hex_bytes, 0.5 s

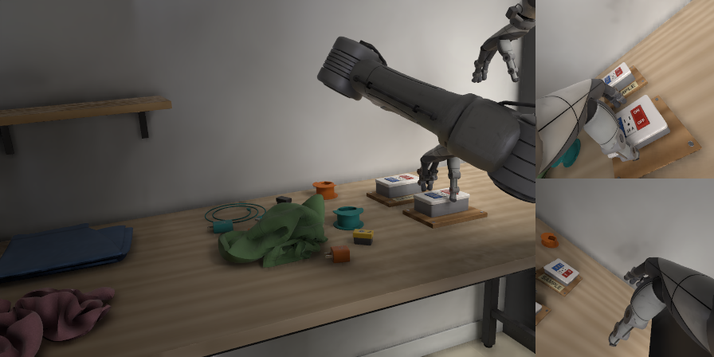R 630 85 1248, 0 100 0, -36 0 93, 104, tips 9 -10 133, 25 112 135, 7 113 135, -11 113 131. L 436 362 1114, 0 100 1, 33 1 -94, 91, tips 10 2 134, 25 -105 135, 7 -106 135, -11 -44 69. Base. Camera 427, -2 25 97, 100 7 0

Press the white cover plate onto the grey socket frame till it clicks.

80080080080080080000080080080080080080080080080080080080072C7FC4378008008000007F28587F58017BA7FA8007C480D800800800800800800
